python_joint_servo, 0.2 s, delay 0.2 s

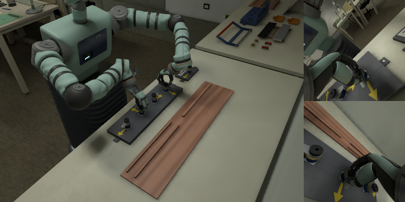R joints 89 39 -84 126 88 -124 162, 435 -49 53, 0 0 -100, 97 -23 0, 25, tips 12 21 104, 20 59 105, 5 58 105. L joints 85 51 -77 91 158 -121 -78, 437 162 52, 0 0 -100, 100 5 0, 25, tips 13 -21 104, 20 -57 105, 5 -59 105. Torso joints 181. Base. Camera 991 -681 795, -47 60 -65, 81 58 -5
right.servo_j([1.550, 0.687, -1.462, 2.191, 1.528, -2.170, 2.825])
right.gripper.move(0.025)
right.move_thumb(0.012, 0.021, 0.104)
right.move_index(0.020, 0.059, 0.105)
right.move_middle(0.005, 0.058, 0.105)
left.servo_j([1.477, 0.891, -1.338, 1.596, 2.766, -2.111, -1.360])
left.gripper.move(0.025)
left.move_thumb(0.013, -0.021, 0.104)
left.move_index(0.020, -0.057, 0.105)
left.move_middle(0.005, -0.059, 0.105)
torso.move(0.181)
base.move(0.000, 0.000, 0.000)

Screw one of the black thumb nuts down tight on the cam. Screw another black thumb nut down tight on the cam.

right.servo_j([1.479, 0.751, -1.399, 2.235, 1.380, -2.028, 2.514])
right.gripper.move(0.030)
right.move_thumb(0.012, 0.019, 0.104)
right.move_index(0.020, 0.060, 0.105)
right.move_middle(0.005, 0.060, 0.105)
left.servo_j([1.448, 0.940, -1.307, 1.621, 2.737, -1.988, -1.279])
left.gripper.move(0.030)
left.move_thumb(0.013, -0.018, 0.104)
left.move_index(0.020, -0.060, 0.105)
left.move_middle(0.005, -0.060, 0.105)
